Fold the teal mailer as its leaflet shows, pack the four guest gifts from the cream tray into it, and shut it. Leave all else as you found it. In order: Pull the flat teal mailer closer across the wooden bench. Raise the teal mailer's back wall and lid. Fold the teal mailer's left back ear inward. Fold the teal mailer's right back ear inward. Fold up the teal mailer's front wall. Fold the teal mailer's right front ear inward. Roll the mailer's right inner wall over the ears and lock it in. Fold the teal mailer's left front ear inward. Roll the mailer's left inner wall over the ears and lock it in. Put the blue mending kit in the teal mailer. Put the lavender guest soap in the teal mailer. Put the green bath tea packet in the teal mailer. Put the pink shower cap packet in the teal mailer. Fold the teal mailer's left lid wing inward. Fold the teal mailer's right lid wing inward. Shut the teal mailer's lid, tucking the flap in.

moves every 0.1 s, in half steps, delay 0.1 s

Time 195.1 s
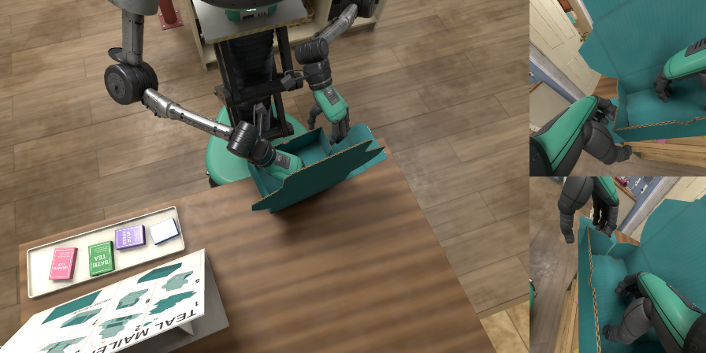C569 R516696329502600500598498481063t515506624i521584625m504584625r487586622l472588609e419655373 L542688357494598480430510571053t515486624i521420625m504417625r487420621l473419609e572662456

L495496489500524496500t502473493i500517497m500510499r500504500l500503500
Rt500503501 L493496490500524496500t502478493i500515497m500510499r500506500l500506500
L493494490498524496500
L491494491496524495500t503487496i500509498m500507499r500505500l500505500
L489492492495524494500t503490498i500507499m500506500r500508500l500508500
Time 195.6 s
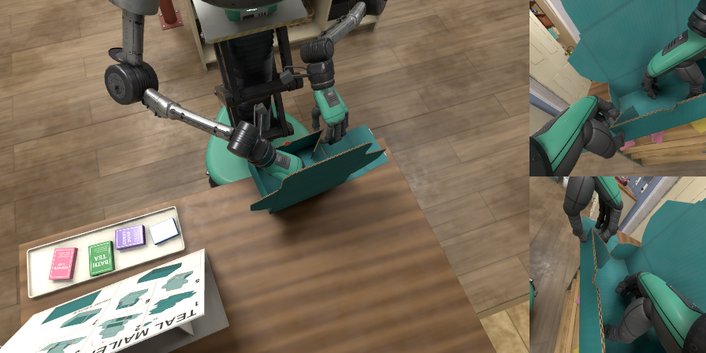C569 R516696329501600500598499481063t515507624i520584625m504585625r487586622l472588609e420655373 L540687356493598481446512584015t514463620i521437623m504430623r487428621l473426609e577659456

R495528503501500497500 L489492494495524494500t503495499i500504500m500504500r500508500l500508500
L487494495493518494500t504492498i500503500m500502500
L488498497494510496500i500503500m500503500
L486500498492500497500t503489497i500506499m500504500r500503500l500504500
L487500500492492497500
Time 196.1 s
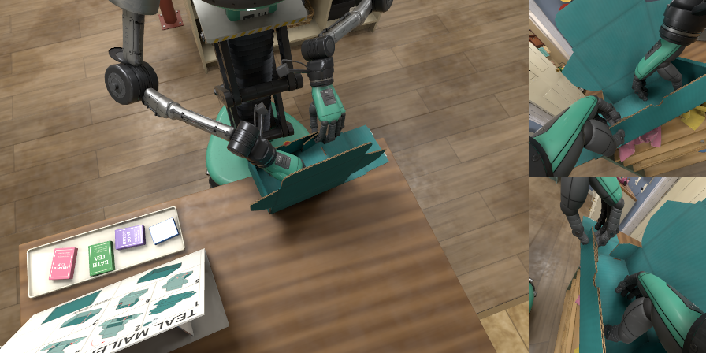C569 R516696329501600500598499480063t514507624i520584625m504585625r487586622l472588609e420655373 L538686356495597477460519590006t516460620i521441623m504436623r487436621l473434609e581657457

L485502501490486498500t503483493i499510497m500504499
L483502501490484498500t503486494i499511496e472512506
L485502501491484500500t504484492i499513494e476510505
L487500500494488501500t505483492i500518493m500506498r500502500l500501500
Lm500507498r500505500l500504500
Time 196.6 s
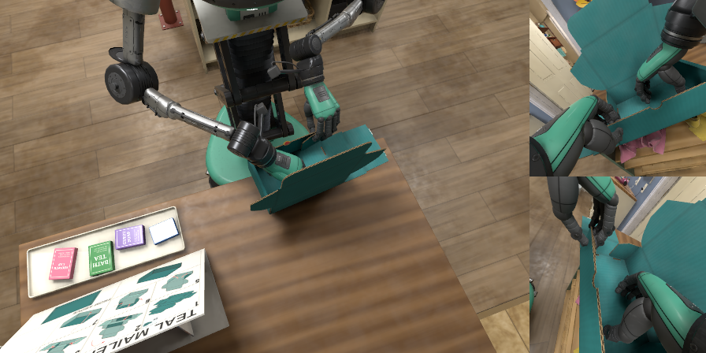C569 R516696329501600500598499480063t514506624i521584625m504585625r487586622l472588609e420654373 L536686356500595469450527582001t514456620i520440624m504439623r487438621l473437609e576659458

L490500498t505485493
L492500497500500500500t505486494i500516494
L492502497t505490496i500512496m500504498r501503499
L494502496501502502500t502495498i500506498m500502499r500501499
L496502495504506503500t500499500i499500500m500501500r500499500l500499500
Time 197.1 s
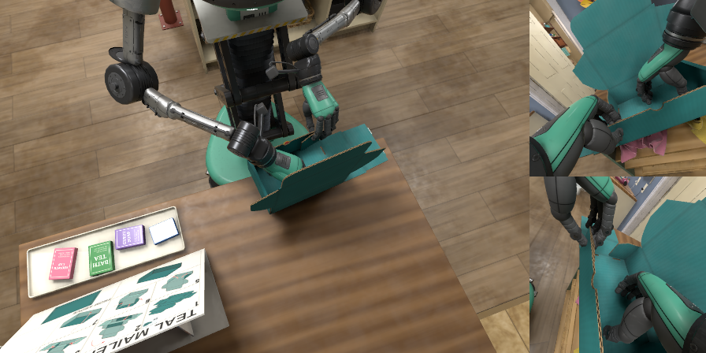C569 R516696329501600500598499480063t514506624i521583625m504585625r487586622l472588609e420654373 L536686357501595468448528581001t514457620i521441625m504440624r487441622l473441609e575660459

L497502495508508503500t500500499i500499500m500499500l500498500
L501502493510510502500t500499500i500501500m500501500l500499500
L505502491511510504500t501499500i500500499m500499500l500499500
L509502491511510504500t501499500r500499500l500499500
L512502492509510505500t501507500i500494499m500493500r500493500l500492500
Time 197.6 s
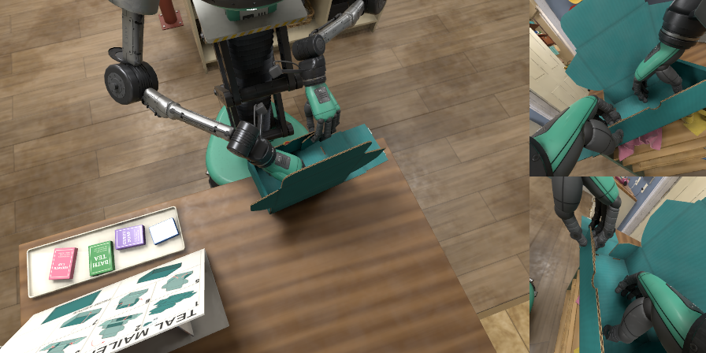C569 R516696329501600500598499480063t514507624i521584625m504585625r487586622l472588609e420654373 L536686356496597475454521586005t513459621i521439625m504440624r487440622l473440609e577659457

L514502493508508503500t501512502i500492501m500494501r500491500
L517502494505498502500t501514502i500491501m500494501r500491500l500491500
L516504497504484503500t501512502i500492501m500496501r500494500
L517506499503464507500t500510502i500491500m500494501r500494500l499493500
L521508501502446510500t500505501i501493500r500496500l499496500
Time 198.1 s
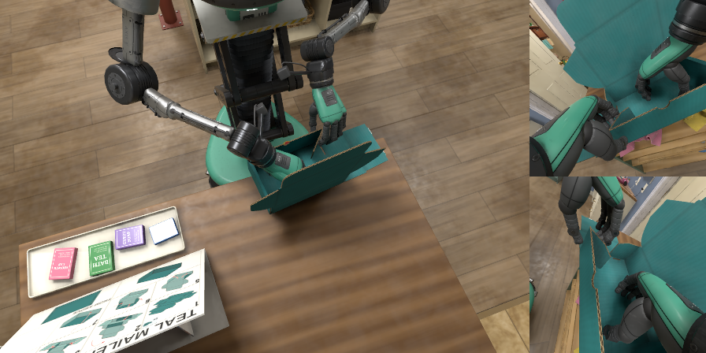C569 R516696329501600500598499480063t514506624i521584625m504585625r487586622l472588609e420654373 L539687356494598479451515586030t515474623i521427625m504432625r487430622l473429609e579658456

L522510505501450506500t500506501m500494500r500495500l499494500
L525510510499468498500t500506500i500498500m500494500r500495500l500494500e481506507
L531508519493506481500i500501500
L535508532485544463500
L537510547475560452500
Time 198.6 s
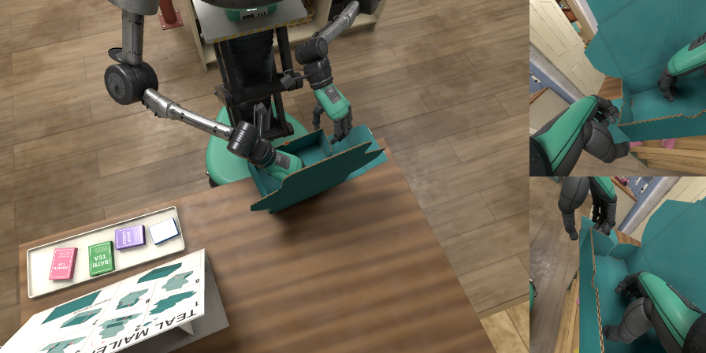C569 R516696329501600500598499481063t514506624i521584625m504585625r487586622l472588609e420654373 L546688359502597475435520573045t515483624i521422625m504423625r487423622l472421609e573660459

L539514559467556454500
L527514549469538468500
L512510525484520485500
hold
hold
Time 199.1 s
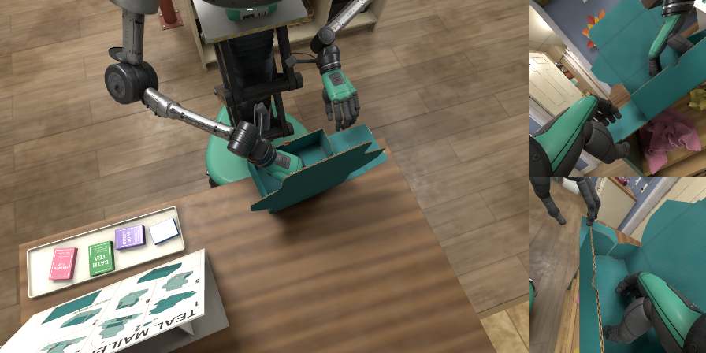C569 R516696329501600500598499480063t514506624i521584625m504585625r487586622l472588609e420654373 L553690369517587453473550582046t514484624i521423625m504423625r487422622l473420609e594641473

L500500496
L504504503495500498500e508494498
L515518528474504492500e518474509
L524534555455508488500e519464522
L517534556457510489500e508474523
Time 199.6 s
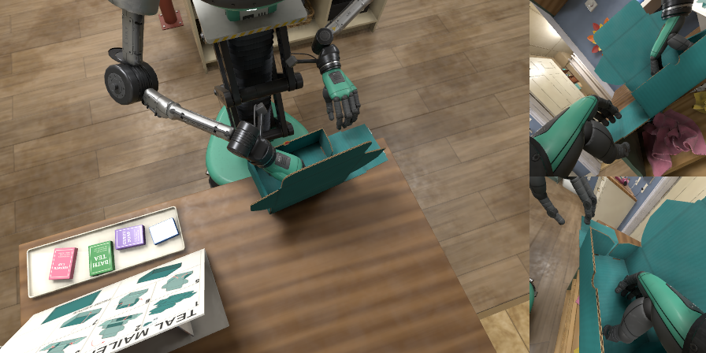C569 R516696329501600500598499480063t514506624i521584625m504585625r487586622l472588609e420655373 L554692372519581444476559577046t514484624i521423625m504423625r487422622l473420609e596639473

L507518530478508495500
hold
L500502496500500500500
hold
hold
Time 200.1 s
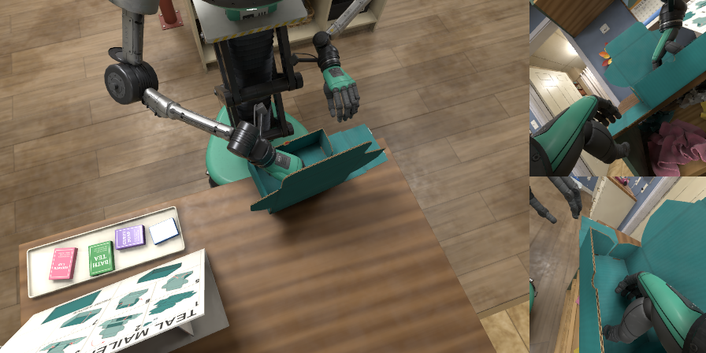C569 R516696329501600500598499480063t514506624i521584625m504585625r487586622l472588609e420654373 L556695377519570432481571568046t514484624i521423625m504423625r487422622l473420609e597635476

L497544499480512496500
L491584500459526493500
L487598500455530493500
L491576491463522496500
L505552469476512496500
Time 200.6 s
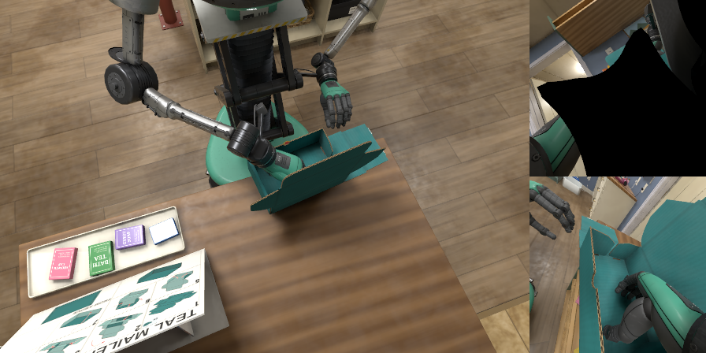C569 R516696329501600500598499480063t514506624i521584625m504585625r487586622l472588609e420654373 L554708377510551414494586550046t514484624i521423625m504423625r487422622l473420609e591644473

L518532449486506498500
L525516444493502499500
L521506455496500500500
L515488471496498500500
L508470485496500500500
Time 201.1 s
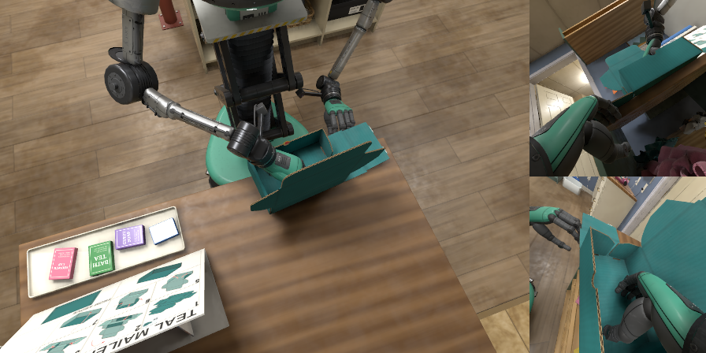C569 R516696329501600500598499480063t514506624i521584625m504585625r487586622l472588609e420654373 L558713367507540409497592540046t514484624i521423625m504423625r487422622l473420609e586652463

L511456495500506500500
L513448499504510500500
L507444497523504502500m500498500
L498444492546496503500
L490446487563494501500
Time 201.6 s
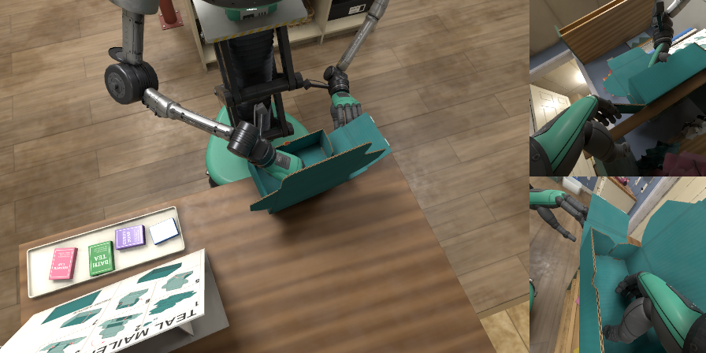C569 R516696329501600500598499480063t514506624i520584625m504585625r487586622l472588609e420654373 L560702366505548412497588548045t514484624i521423625m504424625r487422622l473420609e594645466

L484448485567500502500m500498500
L483452477560514501500m499500500
L486458471553528499500m500501500
L494464468539540499500i500498500m500501500e547438469
L502464471522548501500
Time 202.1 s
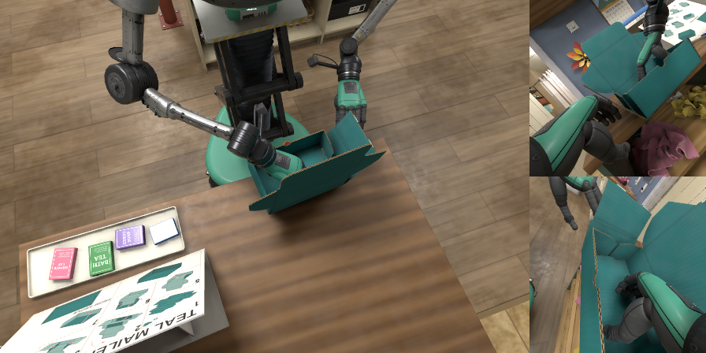C569 R516696329501600500598499480063t514507624i520584625m504585625r487586622l472588609e420654373 L556692363499584446505554584046t514484624i521424625m504422625r487422622l473420609e606628468

L506468475506548504500i500498500
L509474481495542504500
L504482485491536504500
L505490487491532504500e455562550
L513492485489534505500e425598557
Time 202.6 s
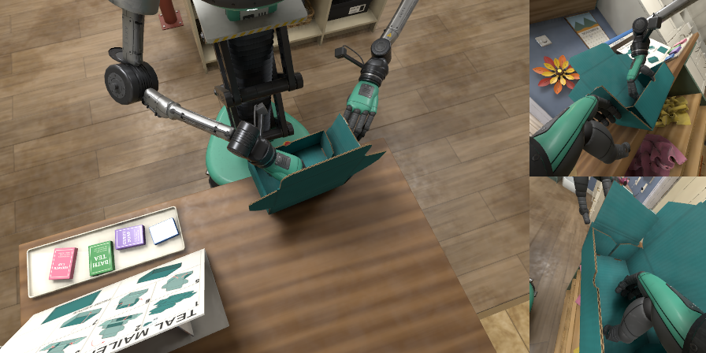C569 R516696329501600500598499480063t514507624i520584625m504585625r487586622l472588609e420654373 L557685358479585452535553578046t514484624i521423625m504423625r487422622l473420609e611620466

L519488480483542510500
L518484472476548520500
L506484462470552530500
L497488455466550536500
L490492456468544535500
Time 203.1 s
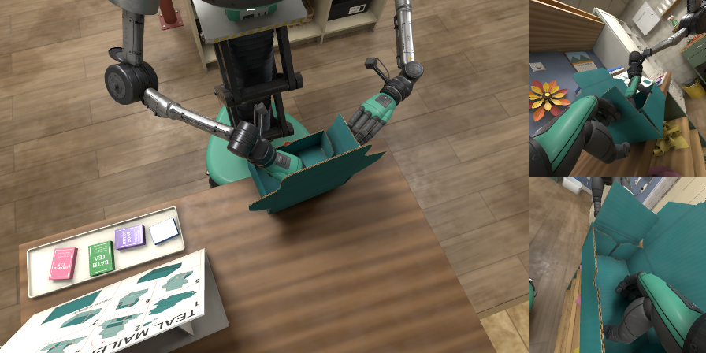C569 R516696329501600500598499480063t514507624i520584625m504585625r487586622l472588609e420655373 L559681352448570451549572549046t514484624i521423625m504423625r487422622l473420609e594645468

L490494465477534526500i500498501
L493498481489518514500
hold
hold
hold
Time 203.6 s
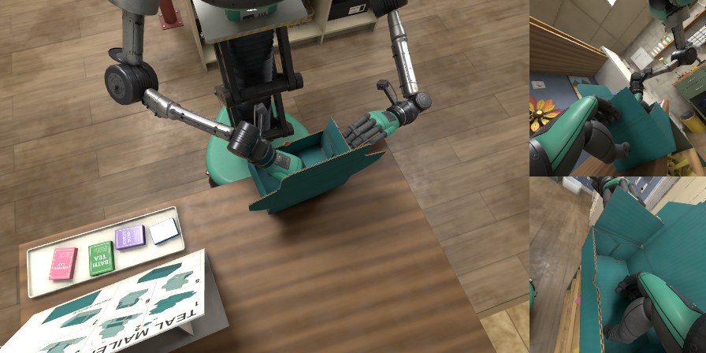C569 R516696329501600500598499480063t514507624i520584625m504585625r487586622l472588609e420655373 L556679347429553454544585528046t514484624i521422626m504423625r487422622l473420609e588654451

hold
Li500500499
L499502498
hold
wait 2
L477502484498496510500t501505500i500494500m500495500r500495500l500495500
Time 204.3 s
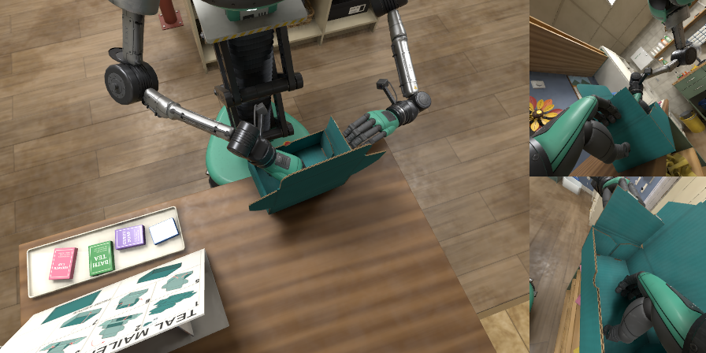C569 R516696329501600500598499480063t514507624i520584625m504585625r487586622l472588609e420655373 L556680347429553454545585529046t514484624i521422625m504423625r487422622l473420609e588654451

L459500473496492520500t501503500i500496500m500497500r500497500l500497500
L451500472501494511500t500505500i500493500m500495500r500495500l500496500
L460502477510498489500t500501500i501495501m500499500r500499500l500500499
L469504481523504460500i501496501l500500499
L475508485534506444500t500497500i500502500m500503500r500503500l500502500e569450487
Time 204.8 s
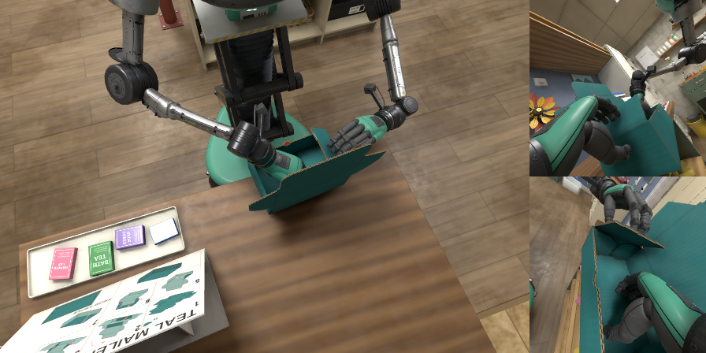C569 R516696329501600500598499480063t514507624i520584625m504585625r487586622l472588609e420655373 L548680342430553453542585533056t515488624i521416625m504419625r487418622l473416609e584656450

L479512488535506439500t501493500m500501500r500505500l500504500e577440475
L481514489534504442500t501491500i499504500e568440461
L485516492534504446500i500503500l500503500e554444450
L488516493533502449500t501495500m500501500e535456444
L490516494532500452500
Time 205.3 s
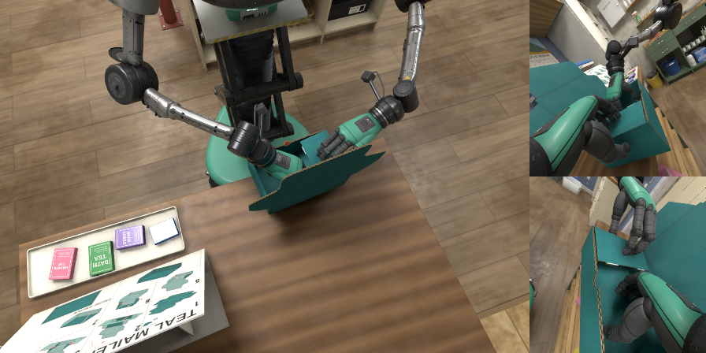C569 R516696329501600500598499480063t514507624i520584625m504585625r487586622l472588609e420655373 L546683341464591478576542550048t514483624i521420625m504420625r487423622l473421609e601643443

L492518493532498456500t501495500i500503500m500504500r500503500l500503500
L499522494527494468500
L505526496522492481500t501494499r500502500
L508522498514492491500t501494499i500503500m500502500l500502500
Li500502500
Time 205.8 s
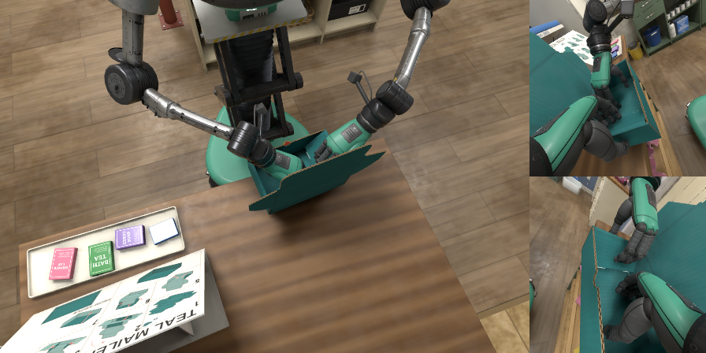C569 R516696329501600500598499480063t514507624i520585625m504585625r487586622l472588609e420654373 L546688341492600499581507558040t515479624i521424625m504424625r487424622l473424609e603638430

Lt500495499i500503499m500502500l500503500
Lt500496500i500502500m500503500l500503500
Li500502500
Lt501495500i500502500
L503504496503498501500t501493499i500503500m500504500r500502500l500502500
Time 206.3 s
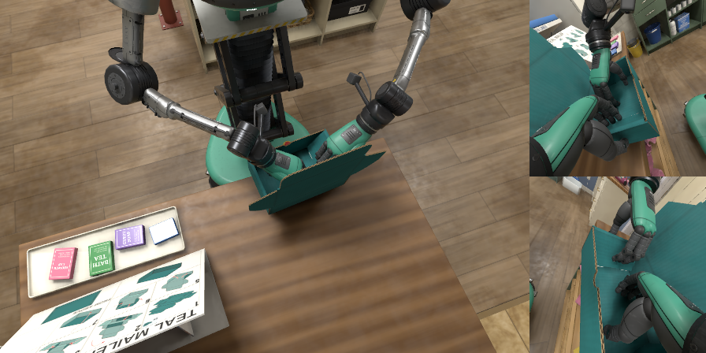C569 R516696329501600500598499480063t514507624i520584625m504585625r487586622l472588609e420654373 L546688341492600500580506559035t515476624i521427625m504425625r487424622l473427609e603638430

L503504496504498500500t501492499i500503500
L505504496504496500500t501491498i500504499m500505499l500502500
L505504496504496500500t501490498i500504499m500506499r500503499l500501500
L507504497506494499500t501489498i500504500
L507504497506494499500t500489498i500503500m500505499r500503499
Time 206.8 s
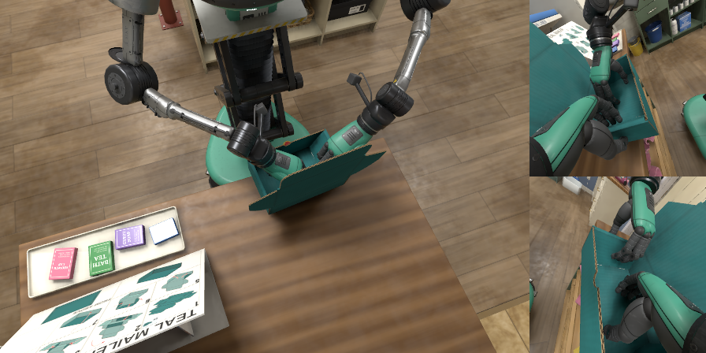C569 R516696329501600500598499480063t514507624i520584625m504585625r487586622l472588609e420654373 L547689342493600503579504561027t516472623i521432624m504428625r487425622l473428609e603638430

L505502496507492501500t500488497i500504499m500505499l499502500
L505500496509490500500t500488497i500505499m500506499r500503500
L505498496512490501500t500488497
L506496495513488500500t501486496i500504499m500506499l498504500
L509496496512488501500t502484495i500505499m501507498r500504499
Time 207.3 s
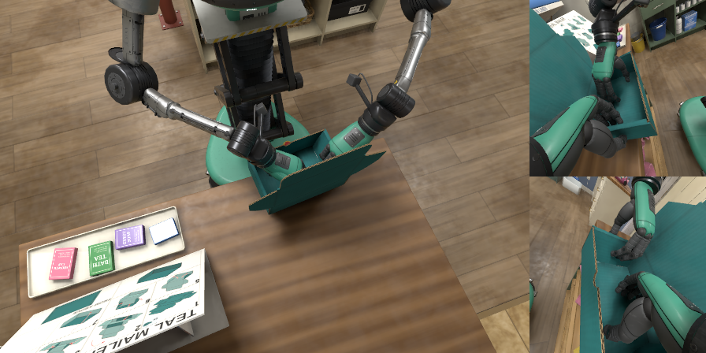C569 R516696329501600500598499480063t514507624i520585625m504585625r487586622l472588609e420654373 L548689342492599510575499566020t515469623i521437624m504431625r487426621l474427609e603638428

L509498496510488502500t503482495m501508498
L509498496510488502500t503481494
L510498498509488500500t504480493i500504499m500509497l496505500
L512500497507490501500t505478492i500505499
L512500497505490502500t506477492m500510497l495507500
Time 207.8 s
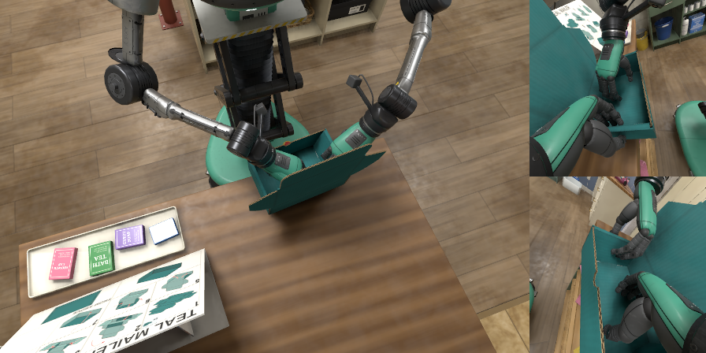C569 R516696329501600500598499480063t514507624i521585625m504586625r487586622l472588609e420654373 L548688342490598516570496571018t513469624i521440624m505431626r487425621l475425609e603638427

Lt507476491i499505498m500511496
Lt507474490i499506498l494507501
Lt508473490i499507498m500512496r500506499
Lt508472489i500507498m500513496l493508500
L510502498502496499500t506478492i500506498m500510497r500505499l497506500
L505502497494502496500t502493498i500502499m500503499r500502500l499502500
L502502499486510493500t500501500i500499500m500499500r500499500l500499500
